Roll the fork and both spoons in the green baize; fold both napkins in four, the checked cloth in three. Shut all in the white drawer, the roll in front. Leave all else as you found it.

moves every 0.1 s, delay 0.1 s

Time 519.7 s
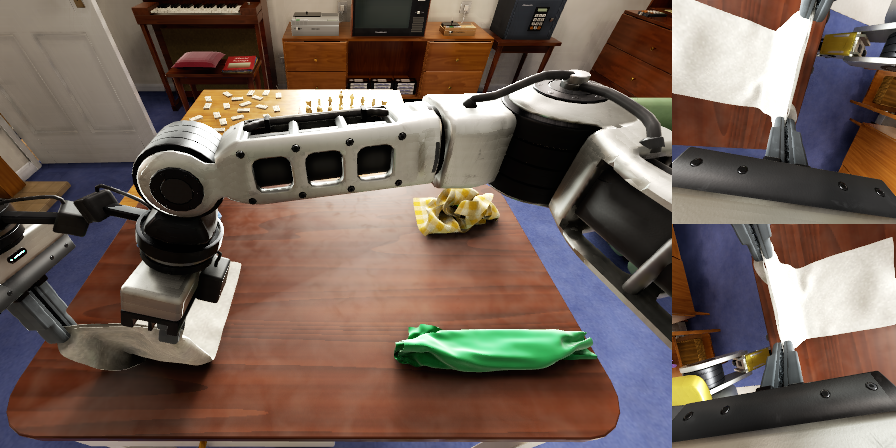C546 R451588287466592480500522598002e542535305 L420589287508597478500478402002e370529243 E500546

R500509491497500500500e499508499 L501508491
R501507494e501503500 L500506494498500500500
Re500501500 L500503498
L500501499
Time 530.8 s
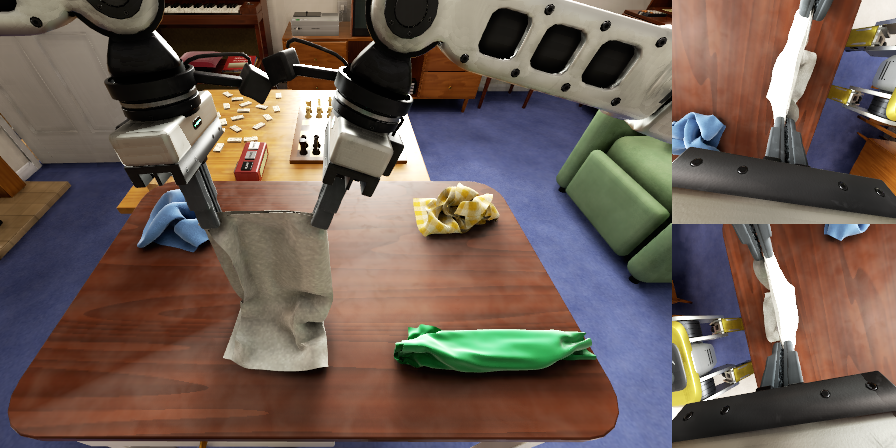C546 R494568315466594490499510599002e581530302 L463567315507599490500490401002e397507285 E500546

R500521519504501500500 L500521519504499500500
R500520519504500500500 L500520519504500500500
R500519519504500500500 L500520519504500500500e506506507
R500519519504500500500 L500520519504500500500e507505507
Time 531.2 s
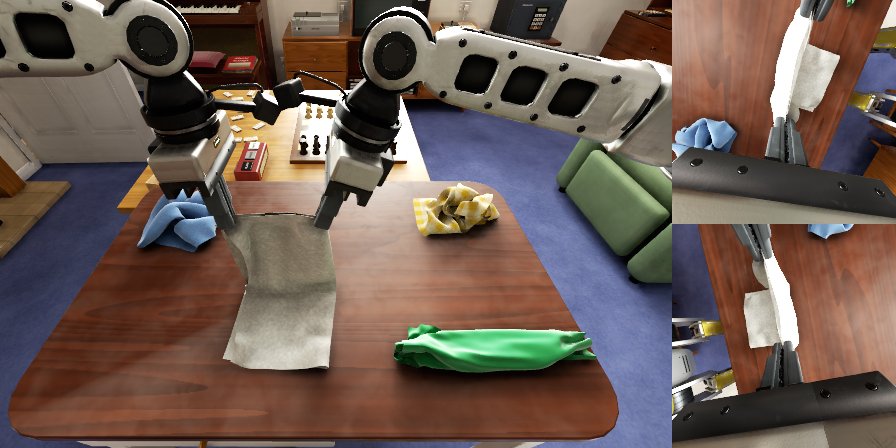C546 R494577324466594495499505600002e580534302 L463577323507600495500495400002e399511288 E500546

R500520518504500500500 L500519519504500500500
R500520519504500500500 L500519519504500500500
R500520519503500500500 L500520518504500500500
R500519518503500501500 L500520518504500499500
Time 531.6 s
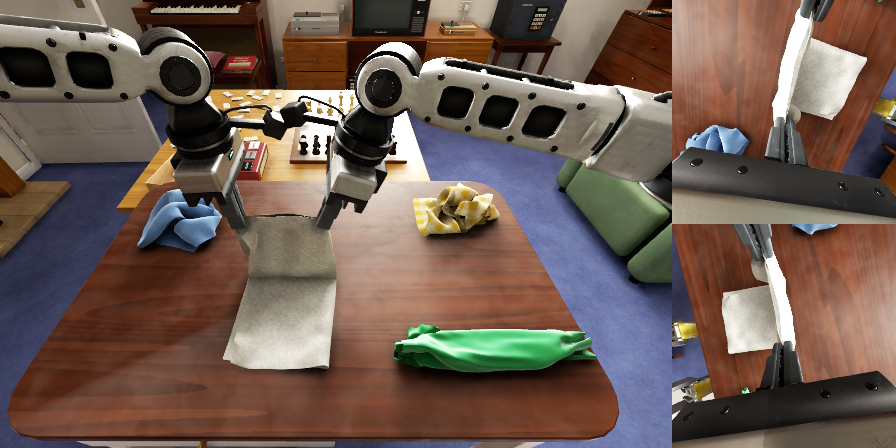C546 R494585332466594501499499600002e578538303 L463585332507600501500501400002e402515291 E500546

R500518518504500500500 L500519518503500499500
R500516516504500500500 L500516516503500500500
R500514513e496502501 L500513513
R500510509502500500500 L500509509502500500500
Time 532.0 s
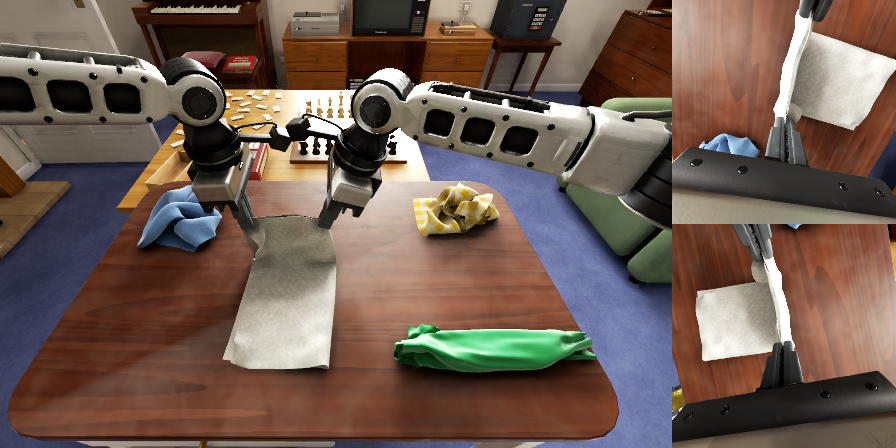C546 R494593339466594505499495600002e576541303 L463593339507600505500505400002e404519294 E500546

R500505506 L500506506
hold
R500501501
hold
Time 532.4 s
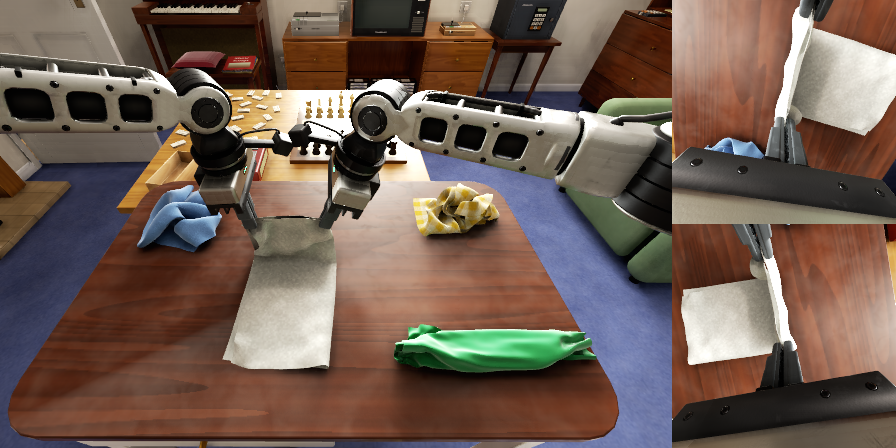C546 R494595341466594506499493600002e576541303 L463595341508600506500506400002e405520295 E500546

L500500500
hold
R500499499 L500500499
R500497496 L500498496
R500495492500501500500 L500495493501500500500
R500492487 L500491488
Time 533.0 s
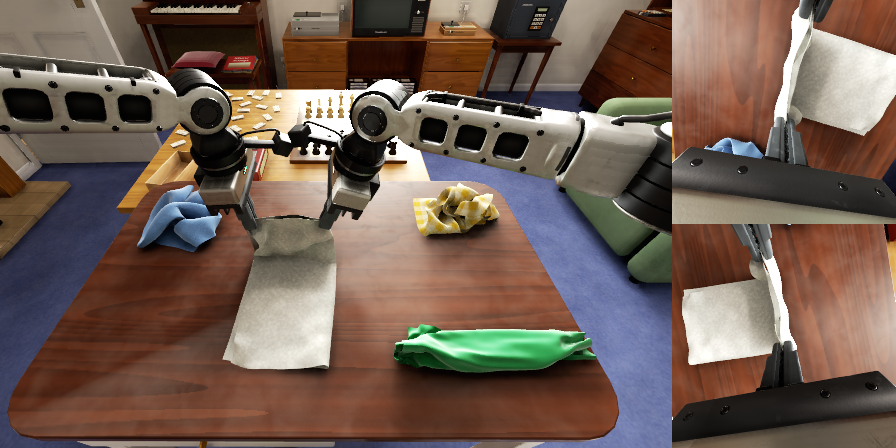C546 R494594340466594506499493600002e577541303 L463595340508600506500506400002e404519294 E500546

R500489482 L499489483500501500500e493489493
R500487478500501500500 L499488479
R500488476 L500488477
R499493475500501500500 L500493476500501500500
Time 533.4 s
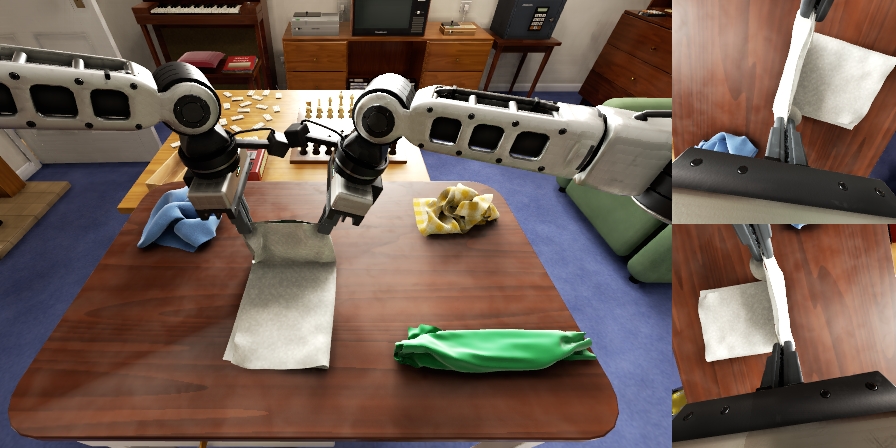C546 R494590333466594507501493600002e579539302 L463591334508599507499507400002e401516291 E500546

R499499475501501500500 L499499475
R499505474 L499504474501501500500
R499508472501500500500 L499507473
R499510472501500500500 L499509473501501500500
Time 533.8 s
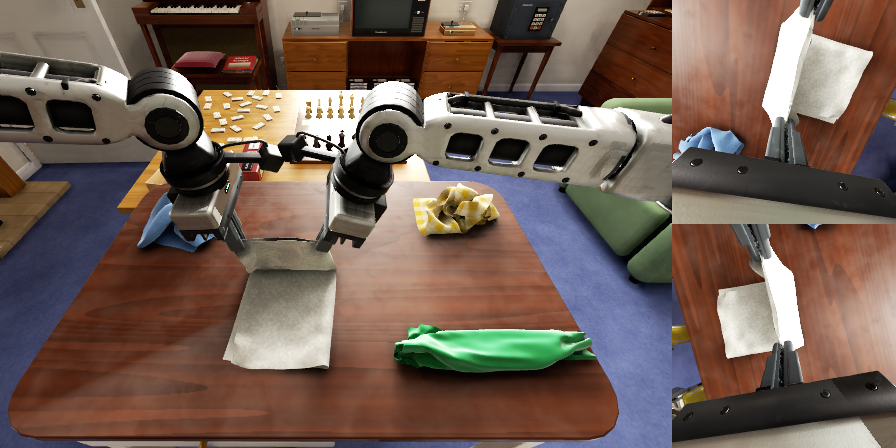C546 R494590321466594509502492600002e583540301 L463590321508599508498508400002e395515286 E500546

R499511473501501501500 L499511474501501500500e494500494
R499512475502501501500e503504498 L499513476502501500500
R499514478502500500500 L499514478502500501500
R499516481502500500500 L499516480502500500500
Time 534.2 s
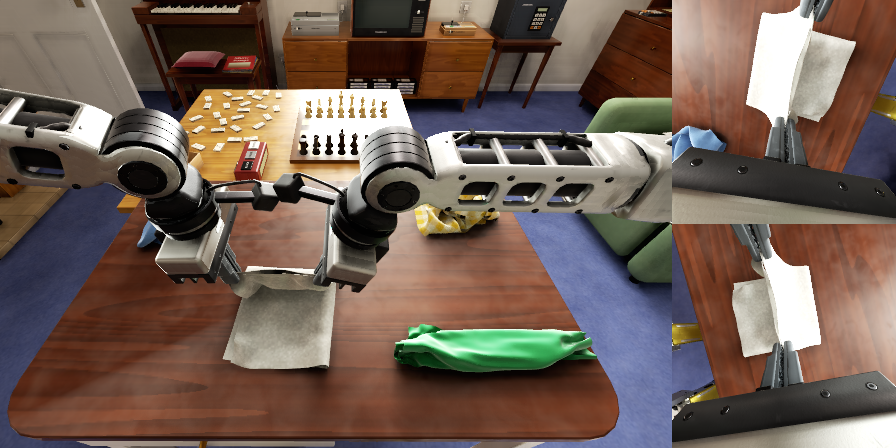C546 R493595310465593512503489599002e584542300 L462595310508599511497511401002e393516285 E500546

R499518482503500500500 L499518483503500500500
R499518483503500500500 L499519484503500500500
R499518485503500500500 L500518484503500500500
R500518487503500500500 L500517487503500500500
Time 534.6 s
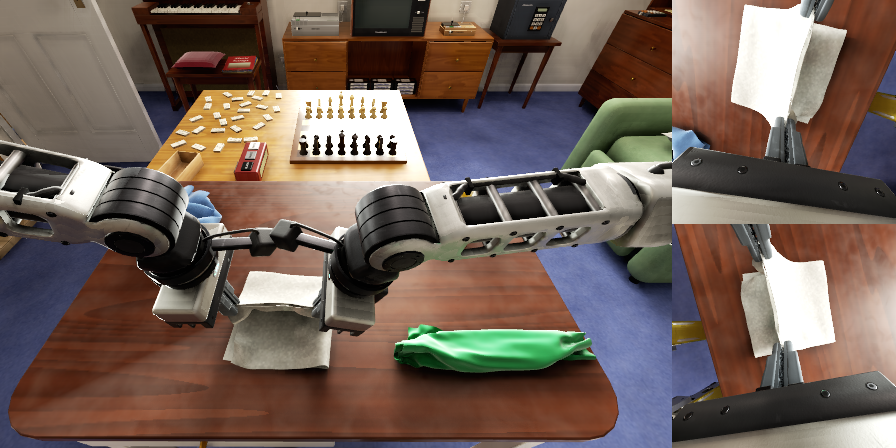C546 R493601303466593515503485599002e584546299 L462602304507599514497514401002e392519285 E500546

R500517489 L500516489502500500500
R500515492502500500500 L500516492502500500500
R500514495 L500515495502500500500
R500513496502500500500 L500513496502500500500
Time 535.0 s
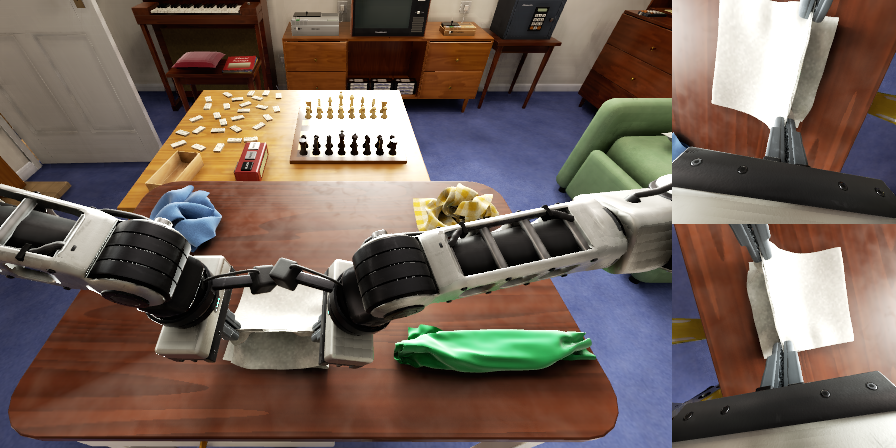C546 R493609298466592519503481598002e583552298 L462610299507598518497519402002e393525286 E500546

R500511497 L500510496
R500508497 L500507497501500500500
R500505498 L500505499
R500502500501500500500 Le498504499
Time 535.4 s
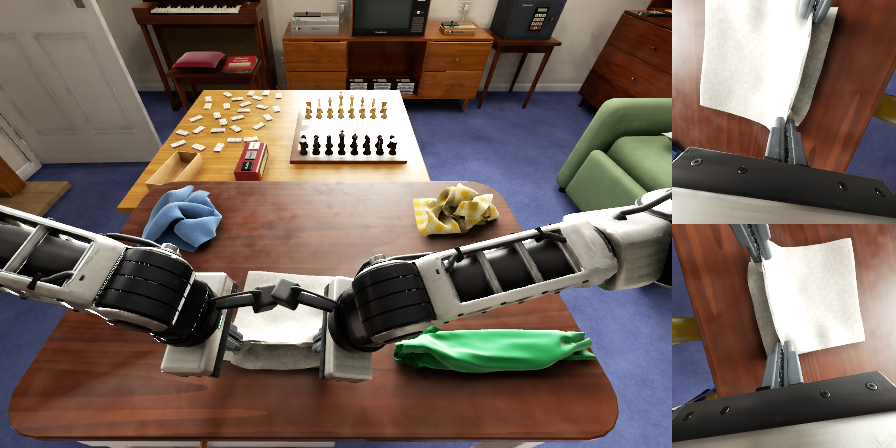C546 R493614296466592520503480598002e582555297 L462614297507598520497520402002e393528287 E500546

hold
hold
hold
R501502499 L500502499501500500500
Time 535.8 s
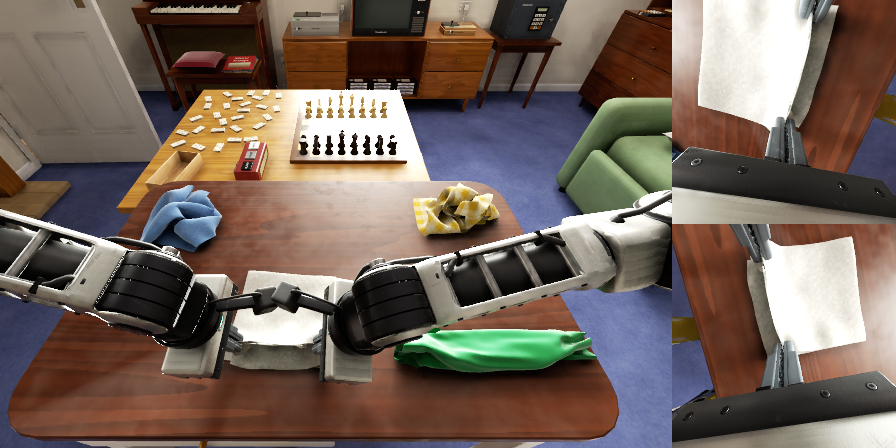C546 R493614296466592521503479598002e582555297 L462614297507598520497520402002e393529286 E500546

R501503499501500500500 L500504499
R501505499 L500506498501500500500
R501506498502500500500 L500507499502500500500
R501506498502500500500 L500506499502500500500
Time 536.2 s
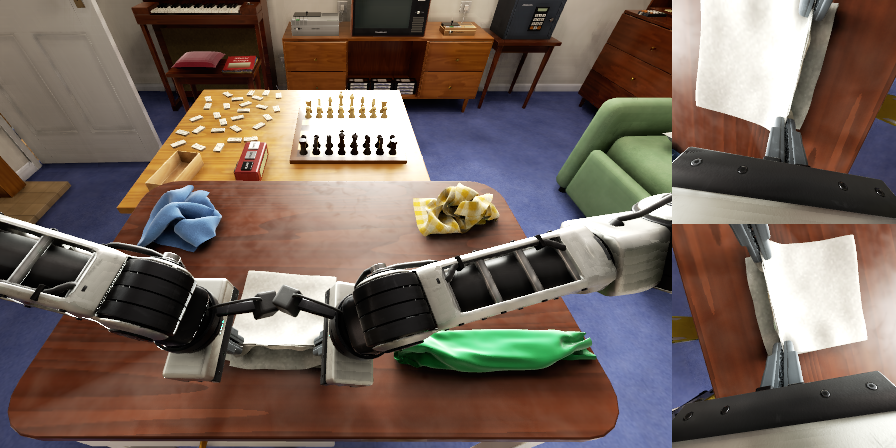C546 R493615296466591522503478597002e582556297 L462616297507597522497522402002e393531287 E500546

R500504499 L500504499502500500500
R500502500 L500502499
hold
hold
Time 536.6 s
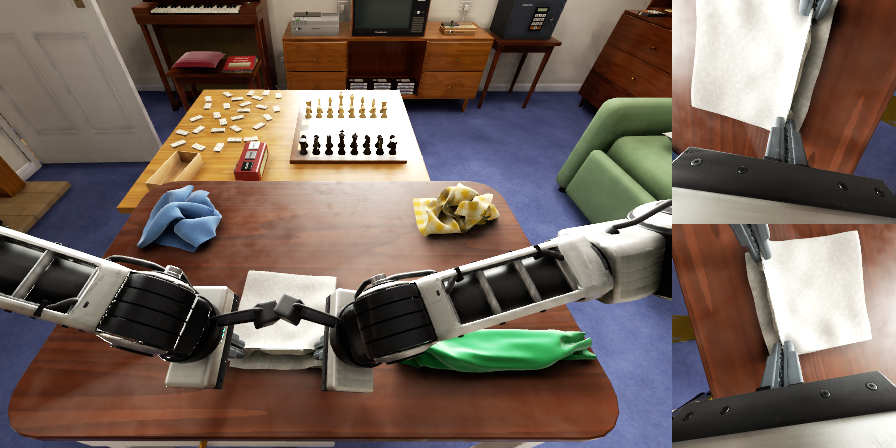C546 R493617296466591523503476597002e582557296 L462617296507597524497524403002e393532287 E500546

R500500500501500500513 L500500500500500500513
hold
hold
hold
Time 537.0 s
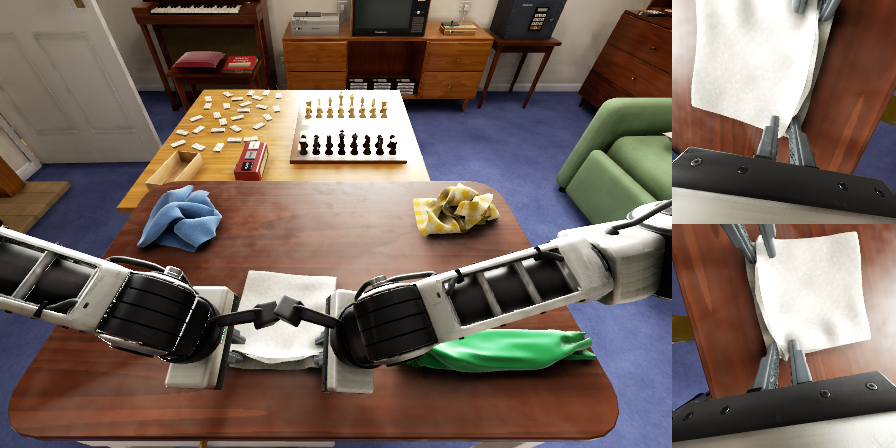C546 R493617296466591524503476597015e582557296 L462617296507597524497524403015e393532287 E500546

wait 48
R500500499499500500500 L500500498499500500500
R501500497498500500500 L500500497498500500500
R501500494496500500500 L499500494496500500500
R501500491494500500500 L499500492494500500500
R501497490494500500500 L499497491494500500500
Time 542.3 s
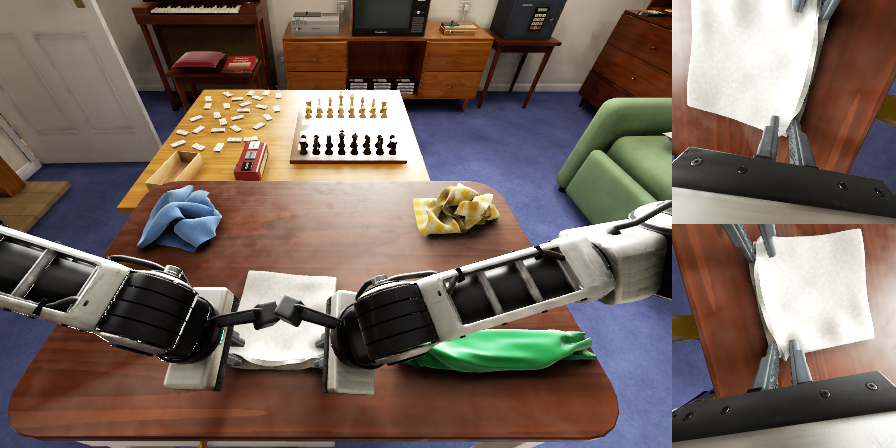C546 R493617294465591521503479598015e583557296 L462617295507598521497521402015e393532287 E500546

R502493491494500500500e501492502 L498493492494500500500
R503487493494500500500 L497486493494500500500
R505483496495500500500 L496482495495500500500
R508480499496501500500 L493480500496497500500
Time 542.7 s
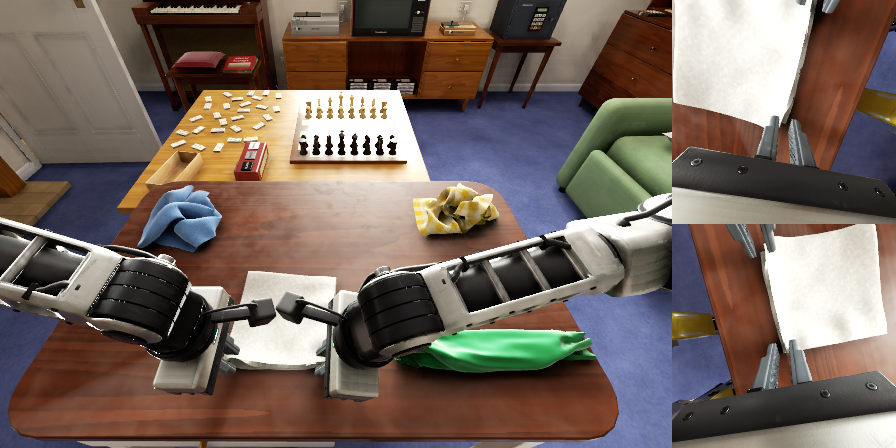C546 R495613290465593512503489599015e585553297 L461613291508599511497511401015e391528284 E500546

R511480502496503501500 L490481505496494500500
R516481506497505502500 L487483513497490500500
R521482511498506502500 L484486519499486501500
R525483513498507503500 L481487522500483501500
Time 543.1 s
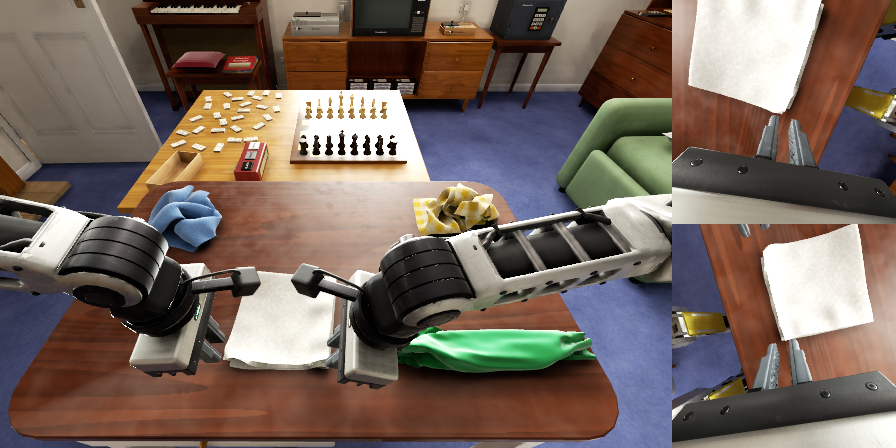C546 R499605291464593509508493599015e590549295 L457606294507600507506507400015e387524280 E500546

R525484515498509503500 L481487524500482500500
R525484515498509503500 L480488524500482500500
R526483515499508503500 L480488524500482500500
R526483515499508503500 L480488524500483501500e498493494
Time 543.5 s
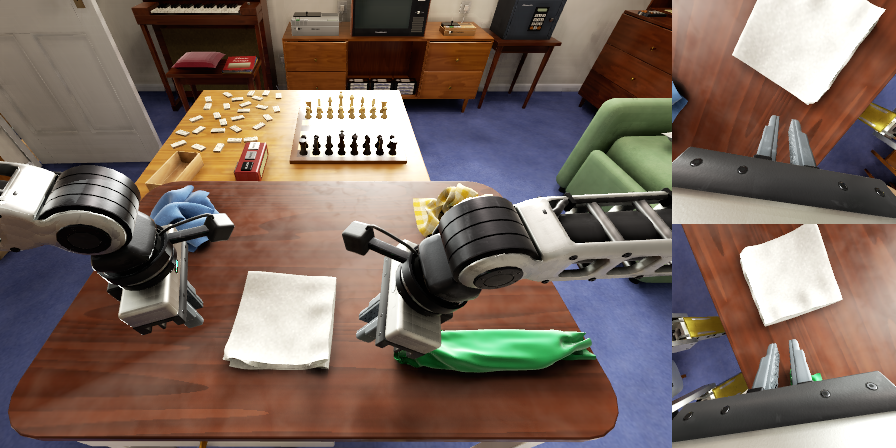C546 R510598297462592511520497598015e603544287 L448601303505600508531506405015e383522274 E500546

R526484514498509503500 L481488524499483501500
R525484515498509504500 L481489525500482500500
R523484515499509504500 L482491525501482500500
R520486515500509505500 L484495524501482500500
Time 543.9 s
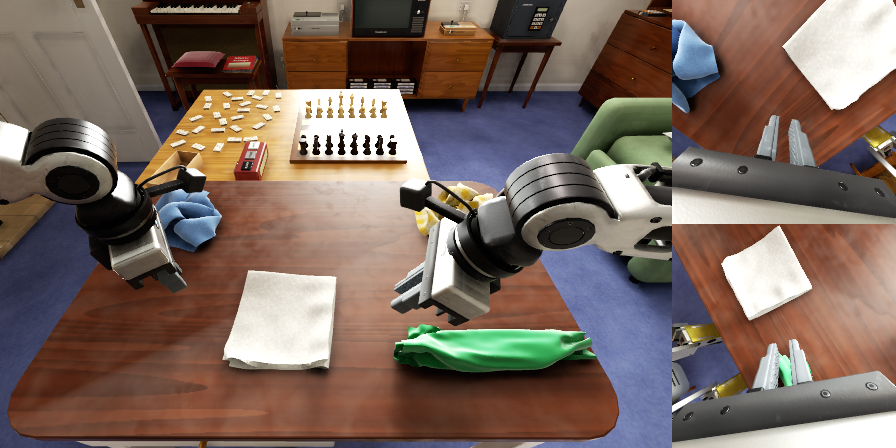C546 R523590304458590514534501594015e616538274 L439595315502600509558506419015e381520271 E500546

R517487515500509507500 L486500525501483499500
R515488515500510508500 L488505526502483498500
R513488515501511509500 L489508527503483498500
R511489514502510509500 L490509526503483498500
